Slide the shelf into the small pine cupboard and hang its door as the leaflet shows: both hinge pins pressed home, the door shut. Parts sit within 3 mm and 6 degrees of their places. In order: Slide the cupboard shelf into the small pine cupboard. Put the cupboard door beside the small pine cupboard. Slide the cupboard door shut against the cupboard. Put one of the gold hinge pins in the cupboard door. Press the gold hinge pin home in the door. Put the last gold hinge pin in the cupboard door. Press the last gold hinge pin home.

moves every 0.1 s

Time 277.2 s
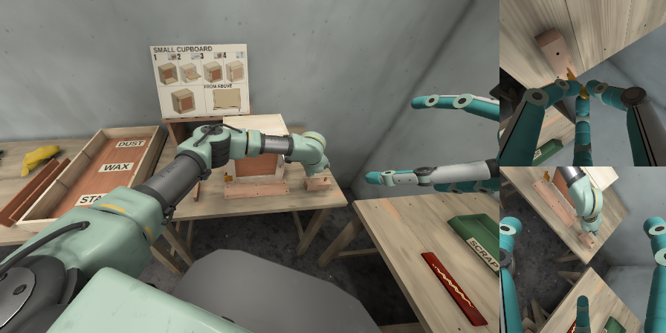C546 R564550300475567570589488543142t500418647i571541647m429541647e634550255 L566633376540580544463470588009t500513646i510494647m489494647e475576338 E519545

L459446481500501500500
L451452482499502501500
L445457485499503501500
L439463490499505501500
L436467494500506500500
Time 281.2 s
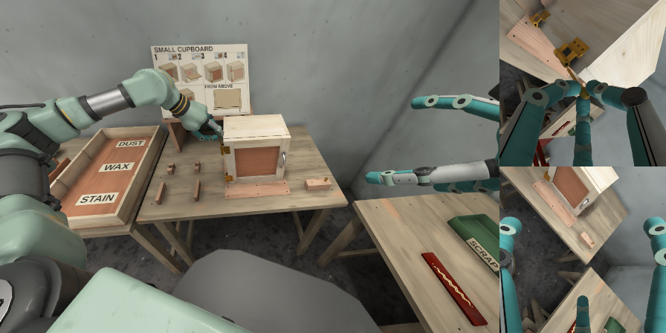C546 R564550301475567570589488543142t500418647i571541647m429541647e635550255 L471596381550581530493469595009t500513646i510494647m489494647e388556318 E519545

L501504501e505498504
L501505500500500501500
L501505500499500501500i493505496m507505496
L501505499
L501506499
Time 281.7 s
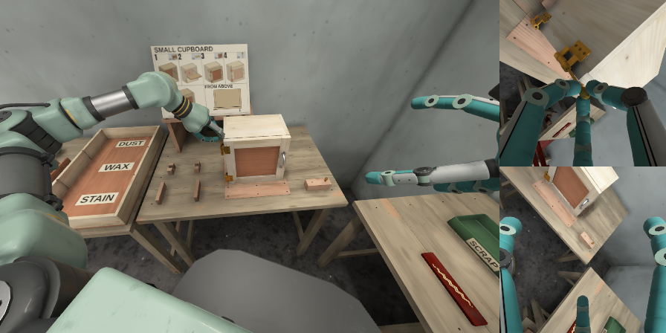C546 R564550301475567570589488543142t500418647i571541647m429541647e635550255 L472599382550582530493470595009t500513646i510495647m489494647e388556319 E519545

L501506499499500501500
L501506499
L500504500
L500502499
L500500499
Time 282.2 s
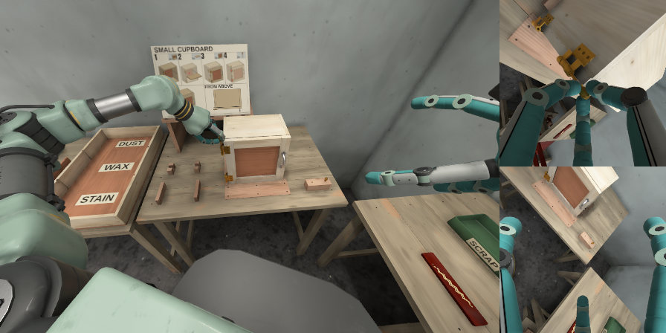C546 R564550301475567570589488543142t500418647i571541647m429541647e635550255 L472601382549582529494470595009t500513646i510495647m489494647e389557320 E519545

hold
hold
Lt500497498i496503498m504503498
Lt500501500i499500500m501500500
Lt500501500i501499500m499499500
Lt500502500i503498500m498499500
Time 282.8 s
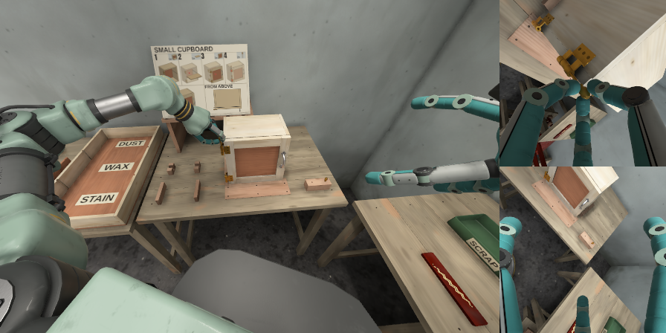C546 R564550301475567570589488543142t500418647i571541647m429541647e635550255 L472602382549582529494470595012t500515647i511494647m487493647e389557320 E519545

Lt500503500i504498500m497498500
Lt500508500i508495500m493496500
Li507496500
hold
Li503498500
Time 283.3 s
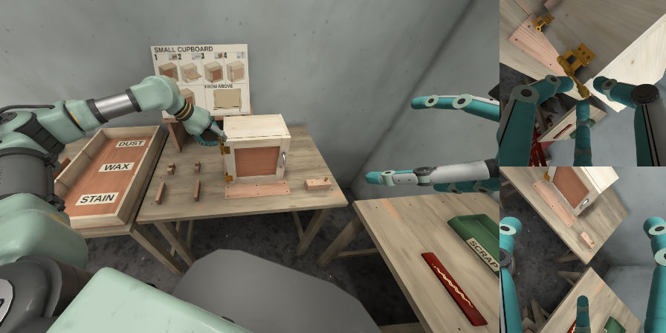C546 R564550301475567570589488543142t500418647i571541647m429541647e635550255 L472602382549582529494470595029t500523647i519489647m481489647e389557320 E519545

hold
L500496498
L499492498
L498488497
L498487494500500499500
L500490489500500498500
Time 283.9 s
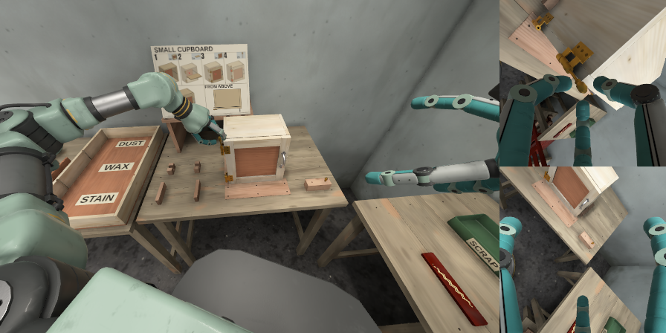C546 R564550301475567570589488543142t500418647i571541647m429541647e635550255 L471599382549582529494470595030t500523647i520488647m480489647e389556319 E519545

L503495484500500497500
L504498484
L504500488
L502499494
hold
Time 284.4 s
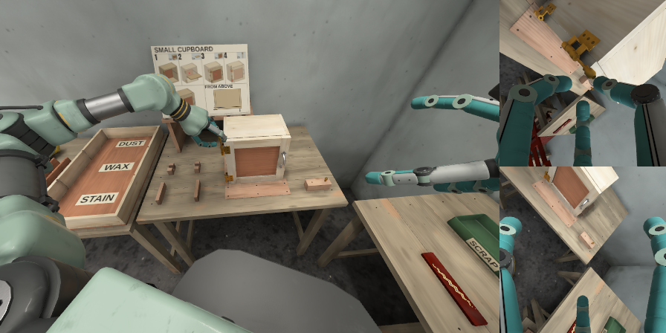C546 R564550301475567570589488543142t500418647i571541647m429541647e635550256 L473598377551581529493470595030t500523647i520488647m480489647e386556317 E519545

hold
L500499499
L500501499
L500503499
L500505499
L500505499
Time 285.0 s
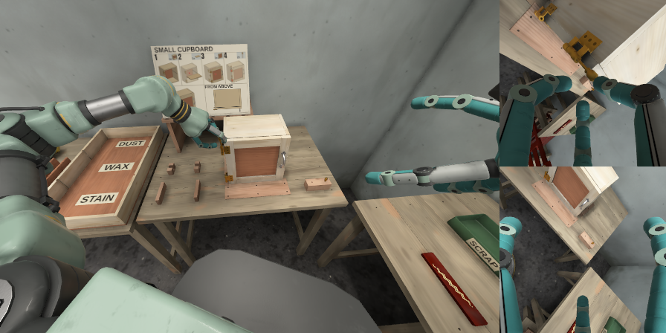C546 R564550301475567570589488543142t500418647i571541647m429541647e635550255 L473599377551581529493470595030t500523647i520488647m480489647e386557317 E519545

L500505499
L500506498
L500508498
L500509498
L500510499t500499500
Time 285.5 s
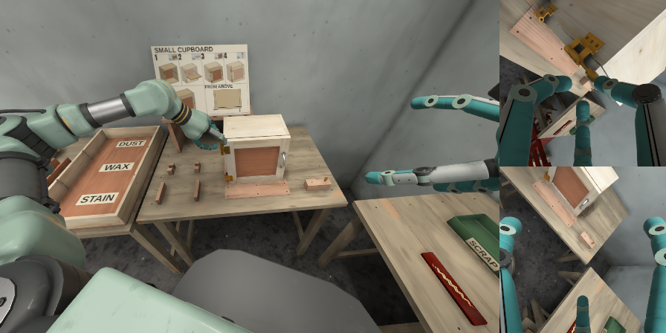C546 R564550301475567570589488543142t500418647i571541647m429541647e635550256 L472601377552580530493470595030t500524647i520488647m480489647e386558317 E519545

L500510499
L500509499499499500500t500498500
L500510498
L499512498
L499514499
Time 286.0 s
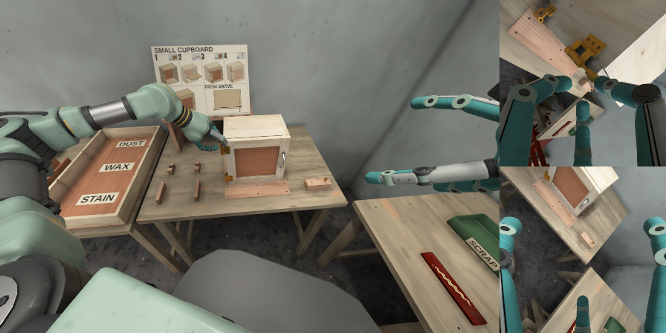C546 R564550301475567570589488543142t500418647i571541647m429541647e635551256 L473603378552580531492469595031t500524647i520488647m480489647e386559317 E519545

L499515499
L499517499
L499518499t500497500
L499519499t500497500
L499515499t500497500
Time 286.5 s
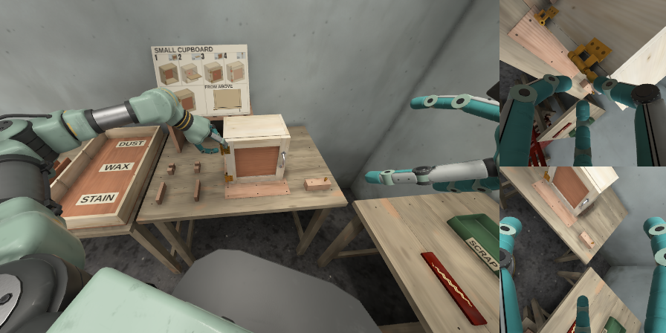C546 R564550301475567570589488543142t500418647i571541647m429541647e635551256 L473606378552580531492469595030t500523646i520488647m480489647e386560317 E519545

L499514498
L499513497t500498500
L499514497
L499516498
L499518498
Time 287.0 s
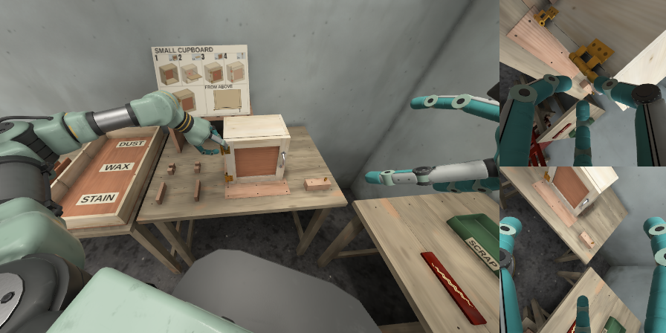C546 R564550301475567570589488543142t500418647i571541647m429541647e635551257 L473607378552579532491468594030t500523646i520488647m480489647e386561318 E519545

L499518498
hold
hold
L499504499497500501500t500499501i497502500m503501500
L501492497498500501500t500492497i488507494m512507494
L509481487499499500500t500480491i474515484m526515484
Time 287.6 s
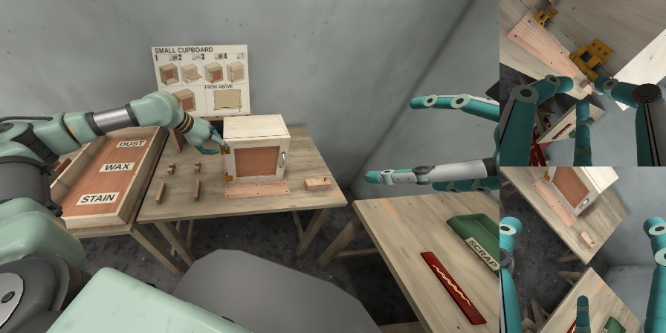C546 R564550301475567570589488543142t500418647i571541647m429541647e635551256 L473607378552579532491467594024t500524646i516491646m484491646e386561317 E519545

L521474475500498500500t500469482i466520472m534520471
L536478462500497499500t500473484i475514479m525515478e511488510
L548487458500496500500t500510506i511491508m488490508e521491520
L559501466499496500500t500511506i513491508m487490508e536494531
L566509479499497500500
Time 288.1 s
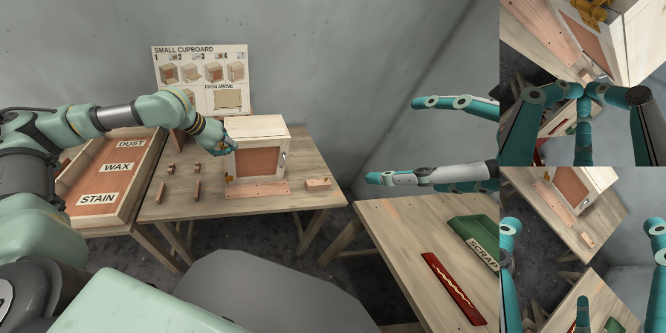C546 R564550301475567570589487543142t500418647i571541647m429541647e636550256 L487601365551579534487467594011t500516645i511495644m489494644e391557322 E519545

L570514491499497500500i507496503
L570516497499497500500
L570516498499496500500
L569516499499496500500i500499500
L570516498t500499500i499499500m501500500
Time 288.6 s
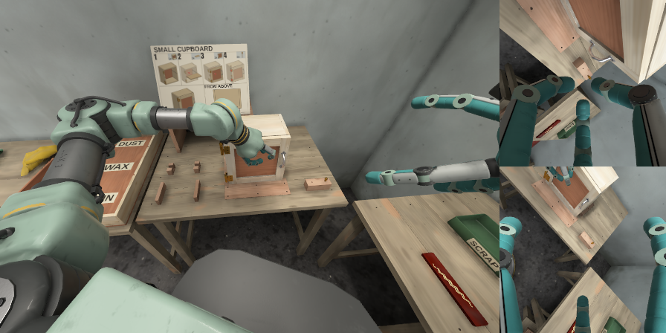C546 R564550301475567570589488543142t500418647i571541647m429541647e635550255 L515607363549580535483469594024t500520646i518491647m482490646e416558336 E519545

L570517499500497500500
L570517499500497500500
L569518500500496500500
L568518500499496500500
L567519501499496500500
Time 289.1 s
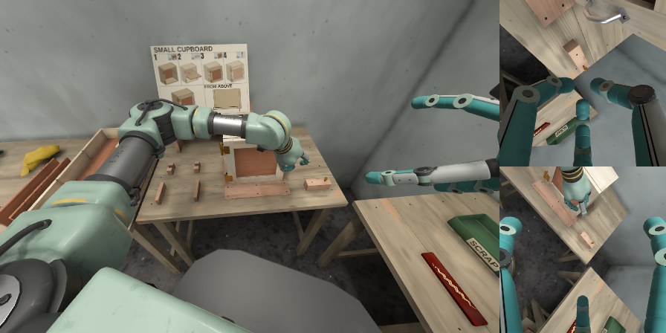C546 R564550301475567570589488543142t500418647i571541647m429541647e635550255 L544615364547581537479470593023t500519646i517490647m483490646e446563343 E519545

L565523504
L563529508500498500500
L557536513500498500500
L550542518
L542546522
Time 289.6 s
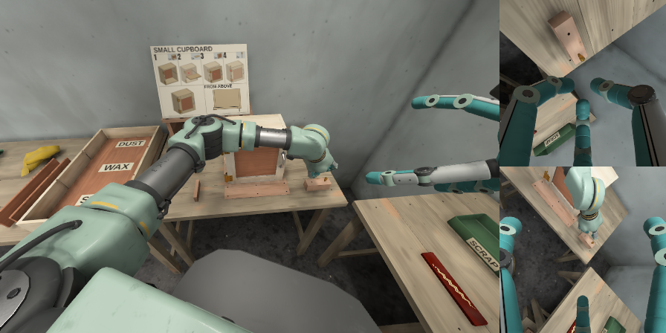C546 R564550300475567570589488543142t500418647i571541647m429541647e635550255 L570628368545581537476471593023t500519646i517490647m483490646e473572339 E519545

L535547524
L527543522
L521538519
L515530515
L510526511
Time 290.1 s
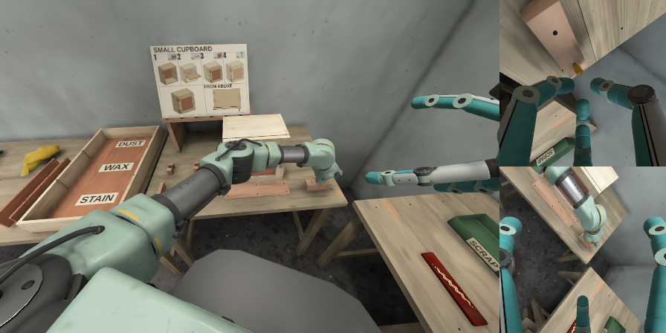C546 R564550300475567570589488543142t500418647i571541647m429541647e634550256 L582646376545581537476471593023t500519646i517490647m483490646e491583329 E519545

L506523507
L504523504
L501516502
hold
L498501499
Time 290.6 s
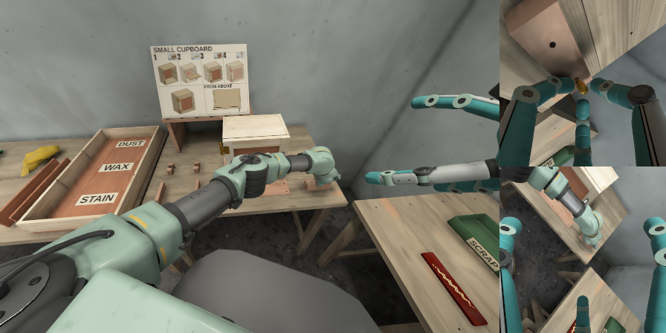C546 R564550300475567570589488543142t500418647i571541647m429541647e634550256 L585654379545581537476471593023t500519646i517490647m483490646e498588323 E519545

hold
hold
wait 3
L496497498
hold
hold
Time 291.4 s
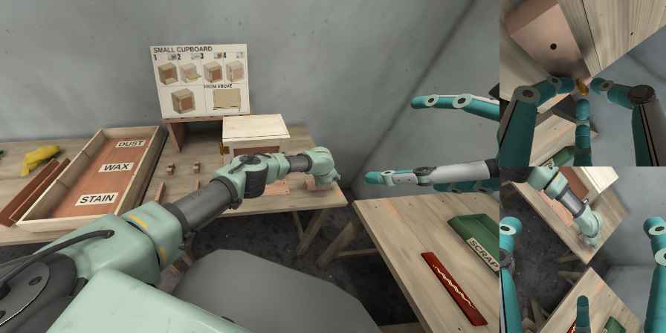C546 R564550301475567570589488543142t500418647i571541647m429541647e634550256 L584654379545581538476471592023t500519646i517490647m483490646e498588323 E519545

hold
hold
L499500499t500498500i498502500m502501500
L500502500t500496500i496503500m504502500
L500502500501500499500t500496500i496503500m504502500
L499499499t500496500i496503500m504502500
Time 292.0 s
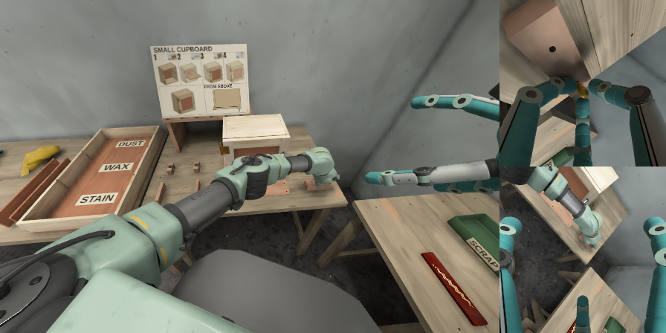C546 R564550300475567570589488543142t500418647i571541647m429541647e634550256 L585655379545581538475471592016t500516646i514492647m486492647e499588322 E519545

L499486498t500496500i496502500m504502500
L498472498500500500500t500496500i495502500m504503500
L498456498t500499500i498501499m501501499
L495450497t500497498i495503497m505503497e486472518
L487451490500502500500t500494496i491506494m509505494
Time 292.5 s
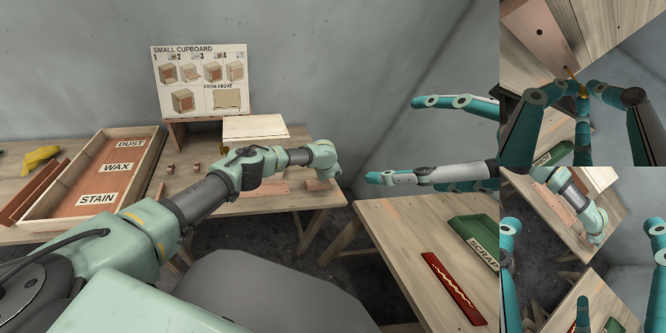C546 R564550300475567570589488543142t500418647i571541647m429541647e634550256 L585645379545581538475470592011t500513647i511493647m488493647e495583327 E519545

L474460481500503500500i492505495
L459475471500505500500m508504496
L448487465500505500500m507504497
L440496464499506500500
L437499468499506500500
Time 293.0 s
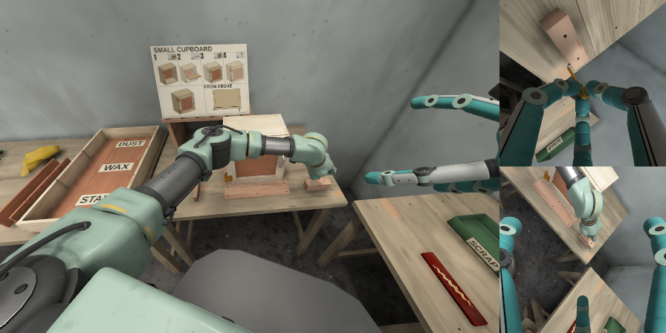C546 R563550300475567570589488543142t500418647i571541647m429541647e634550256 L570635369547580536481470593009t500513646i511494646m489493646e473577338 E519545

L434500475499505500500
L432501481500504500500
L430501487500503500500
L430500491499503500500
L429499493499503500500
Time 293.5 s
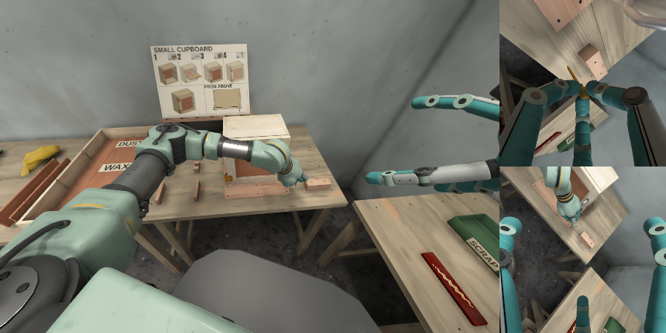C546 R564550300475567570589488543142t500418647i571541647m429541647e635550255 L543635361550580533486470594009t500513646i511494646m489493646e444577341 E519545

L430499494
L429499495500503501500
L430499495
L430499495500503500500
L431499495
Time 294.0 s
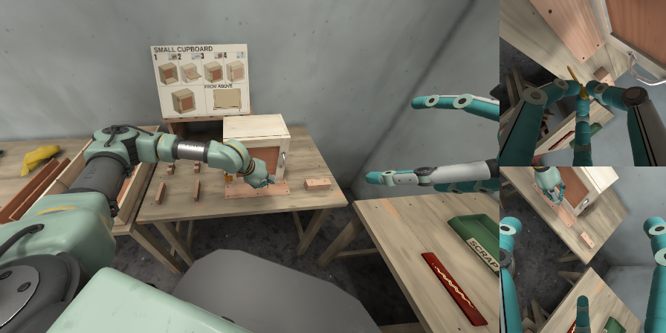C546 R564550301475567570589488543142t500418647i571541647m429541647e635550255 L514635359550581531489470595009t500513646i511494646m489493646e416575335 E519545

L432499497500502500500
L433499500500502500500
L435500505
L438501512500502500500t500495498m507505496
L443502519
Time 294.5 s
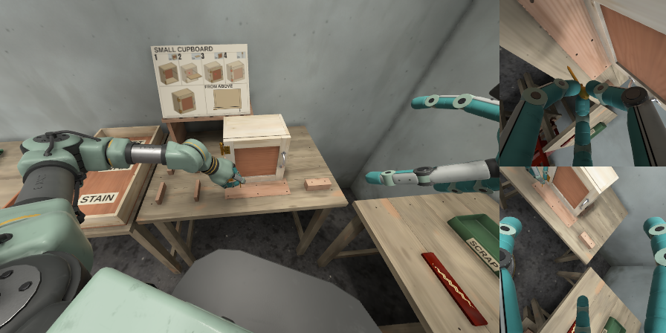C546 R564550301475567570589488543142t500418647i571541647m429541647e635550256 L487635361552580530492470595009t500513646i511494646m489493646e392570321 E519545

L449502526
L457503532
L466503535
L481502534
L494501530500500501500
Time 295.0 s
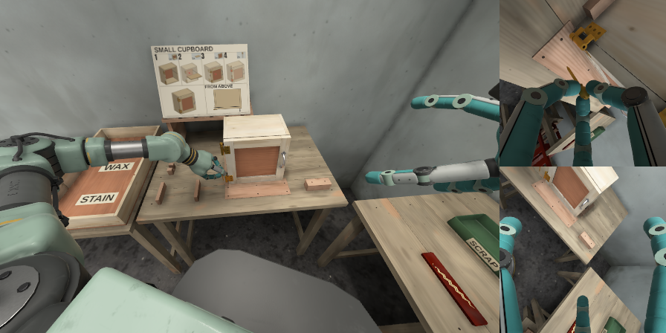C546 R564550301475567570589488543142t500418647i571541647m429541647e636550255 L470637373552580529492470595009t500513646i511494646m489494646e386568316 E519545

L503500520
hold
hold
hold
hold
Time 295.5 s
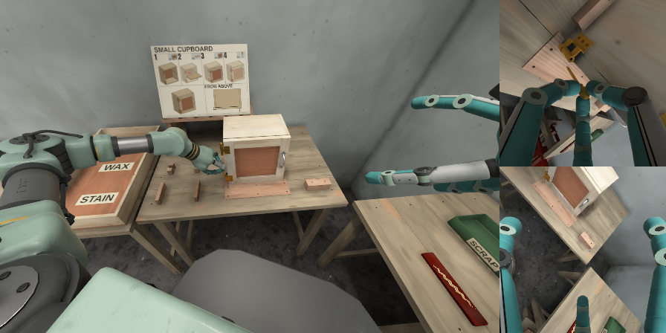C546 R564550301475567570589488543142t500418647i571541647m429541647e635550255 L471637379551581529493471595009t500513646i511494646m489494646e388569318 E519545

hold
hold
Li494505496
L502499499
L502499499
hold
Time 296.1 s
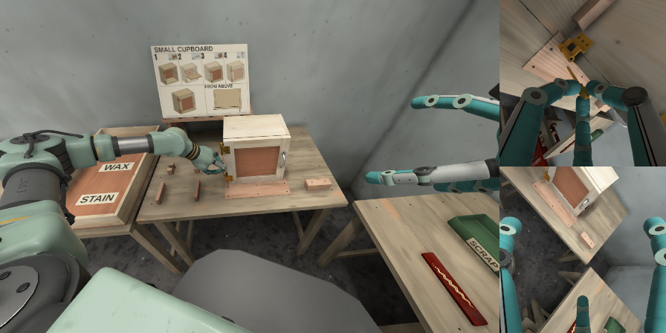C546 R564550301475567570589488543142t500418647i571541647m429541647e635550255 L471638379551581529493471595009t500513646i511495646m489494646e389569318 E519545

hold
L500499499
L501500501500500499500
L501500503
L502501505500500498500
L502500505
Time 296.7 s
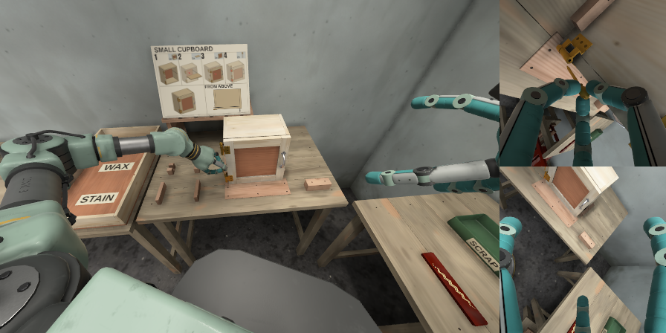C546 R564550301475567570589488543142t500418647i571541647m429541647e635550255 L471638380552580529492471595009t500513646i511495646m489494646e389569319 E519545

L502502505500500498500
L501502504
L501504502499500500500
L501504501
L501505500e506500505
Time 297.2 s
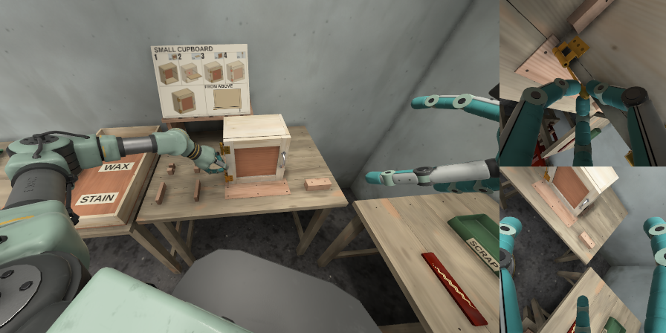C546 R564550301475567570589488543142t500418647i571541647m429541647e635550255 L472640382553580528492472596009t500513646i511495646m489494646e391570320 E519545

L501506499499500501500
L501506499
L501506500
L500506500499500501500
L500505500
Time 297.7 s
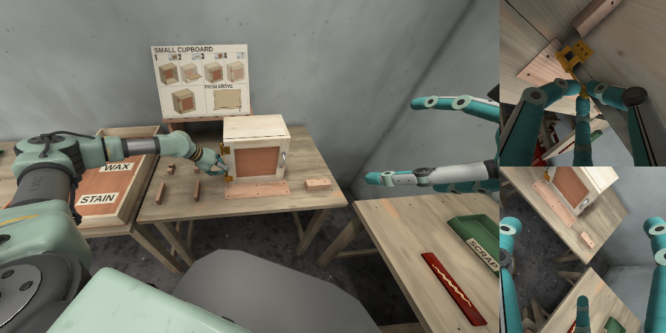C546 R564551301475567570589488543142t500418647i571541647m429541647e635551255 L472643382552581527492473596009t500513646i511495646m489494646e392571321 E519545

L501503499
hold
hold
hold
Lt500496498i496502498m504503498
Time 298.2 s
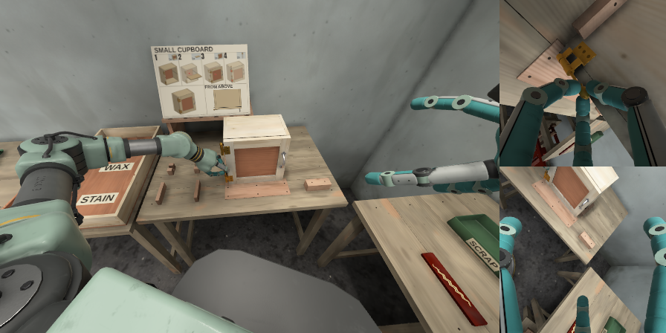C546 R564551301475567570589488543142t500418647i571541647m429541647e635551255 L472644382552581527492473596009t500513646i511495646m489494646e393572321 E519545

L500499499t500499500i499500500m501501500
Lt500501500i501499500m499499500
Lt500503500i502499500m498499500
Lt500504500i503499500m497498500
Lt500506500i506497500m495497500
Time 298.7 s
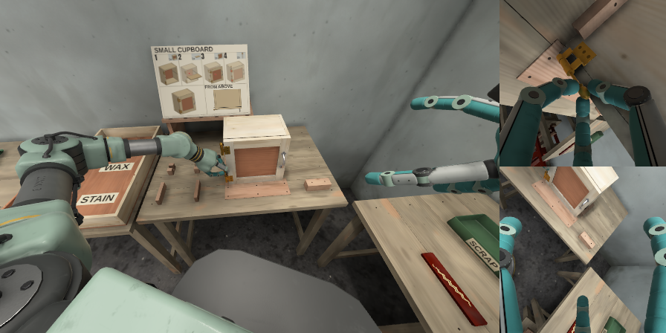C546 R564551301475567570589488543142t500418647i571541647m429541647e635551255 L472645382552581527493473596014t500516646i513493646m487493646e393572322 E519545

Lt500506500i507496500m494496500
Lt500505500m495497500
Li503497500
hold
L500496498
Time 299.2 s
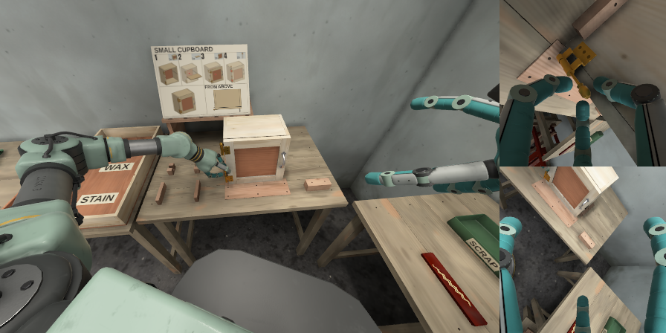C546 R564551301475567570589488543142t500418647i571541647m429541647e635551255 L472645382552581527493473596029t500523646i519489646m481489646e393572321 E519545

L499492498
L498489497
L498488494501500500500
L499490490
L502494485502500500500
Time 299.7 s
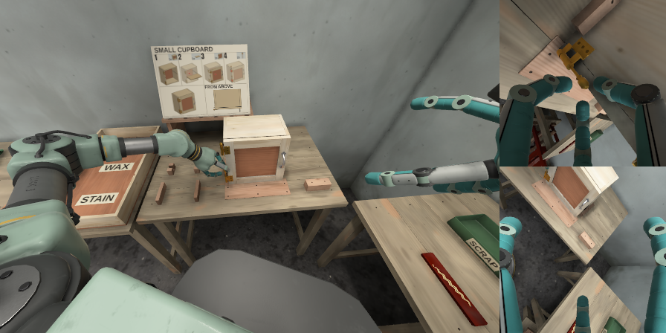C546 R564551301475567570589488543142t500418647i571541647m429541647e635551255 L472641380552581527492472596029t500523646i520489646m481489646e391570320 E519545

L504497484503500500500
L504499487502500500500
hold
hold
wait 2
L500501499
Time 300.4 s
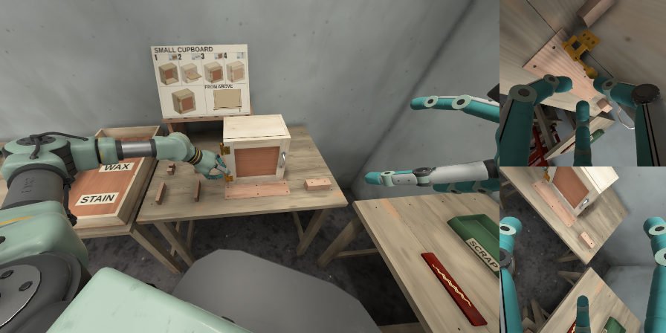C546 R564551301475567570589488543142t500418647i571541647m429541647e635551255 L473641377552580529492471595029t500523646i520489646m480489646e389570319 E519545

L500503499
L500505499
L500506499
L500506499
L500507499
